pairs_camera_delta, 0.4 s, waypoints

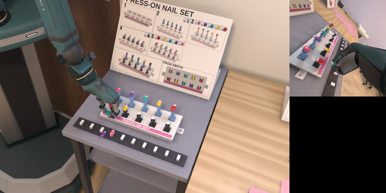R -121 51 1030, -3 70 71, 86 38 -34, 11, tips 15 32 124, 24 56 126, 6 58 125. Base. Camera 828, 2 -70 -72

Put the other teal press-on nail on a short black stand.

position x=+85 y=-10 z=-2 rotation rx=-0.2 ry=-3.8 rz=-3.9 grip=-11 thumb thumb_x=+0 thumb_y=+4 thumb_z=-1 index index_x=-1 index_y=-3 index_z=-1 middle middle_x=+0 middle_y=-1 middle_z=+0
